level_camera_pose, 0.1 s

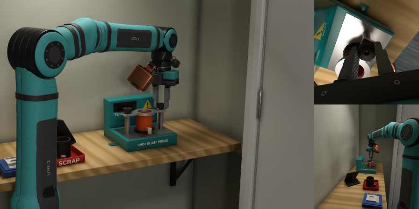R 22 441 1746, 0 100 0, 93 0 -37, 27. Camera 573, 0 25 97, 100 -2 0
R505610686500600500593500463027

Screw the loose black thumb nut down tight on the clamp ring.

R505610686499600501599501490039
